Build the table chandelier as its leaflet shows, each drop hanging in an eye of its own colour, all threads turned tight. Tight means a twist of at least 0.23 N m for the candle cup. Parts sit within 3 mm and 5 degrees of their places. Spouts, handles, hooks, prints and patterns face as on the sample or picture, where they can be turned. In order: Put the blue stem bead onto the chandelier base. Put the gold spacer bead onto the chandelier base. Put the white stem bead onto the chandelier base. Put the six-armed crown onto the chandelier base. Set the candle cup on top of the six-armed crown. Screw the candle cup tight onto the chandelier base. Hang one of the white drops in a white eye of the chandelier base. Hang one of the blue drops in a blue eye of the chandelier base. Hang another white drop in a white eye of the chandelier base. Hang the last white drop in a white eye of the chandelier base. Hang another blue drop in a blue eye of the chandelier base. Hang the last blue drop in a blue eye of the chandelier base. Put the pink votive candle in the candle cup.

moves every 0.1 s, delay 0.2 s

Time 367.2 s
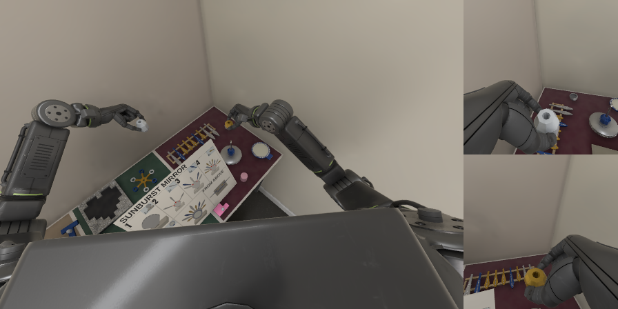C561 R499608341444583498484491598015t513520605i513558605m506537555r492535548l482535544e583605276 L420605338557582494490500401017t512482604i512441605m506462552r491464547l482465542e385589245 E495561

Ri501494499 B520483473
B508493488
hold
hold
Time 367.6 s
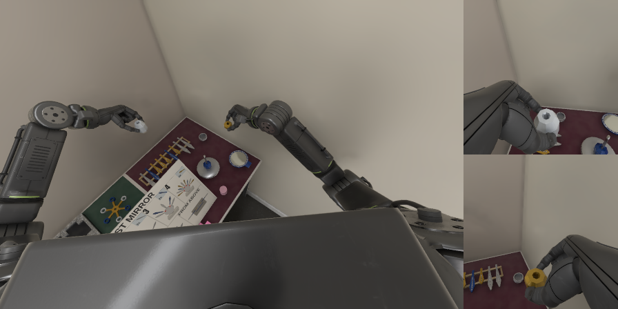C561 R497607340443582498484491598016t512519605i513557605m506537555r492535548l482535544e580605275 L418604336557582494490500401017t512482604i512441605m506462552r491464547l482465542e383588243 E495561

hold
hold
hold
hold
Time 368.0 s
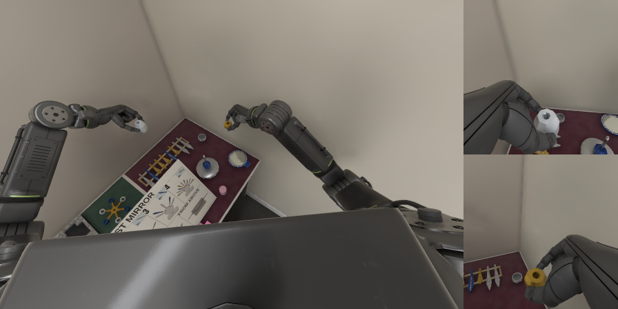C561 R498607341444583499484490598015t512519605i513558605m506537555r492535548l482535544e583606278 L419605338557582494490500401017t512482604i512441605m506462552r491464547l482465542e386589246 E495561

hold
Rt502506499
hold
hold
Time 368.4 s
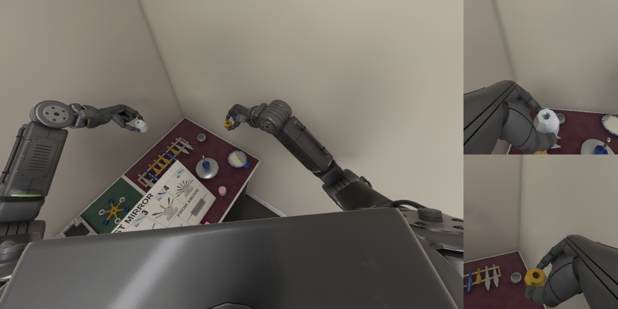C561 R498608341444583499484491598015t512519605i513558605m506537555r492535548l482535544e582605277 L419605337557582494490500401017t512482604i512441605m506462552r491464547l482465542e385589244 E495561

hold
hold
hold
R498505497
